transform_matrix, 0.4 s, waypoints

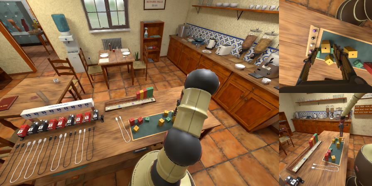R 258 -498 154, -1 0 -100, 8 100 0, 58. Base. Camera 39 135 947, 58 -45 -68, -61 -79 0
matrix: -0.997 0.079 -0.006 0.258 0.079 0.997 0.001 -0.498 0.007 0.001 -1.000 0.154; gripper: 0.058
base: 0.000 0.000 0.000

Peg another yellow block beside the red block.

matrix: -0.997 0.078 -0.007 0.259 0.078 0.997 0.002 -0.498 0.008 0.001 -1.000 0.104
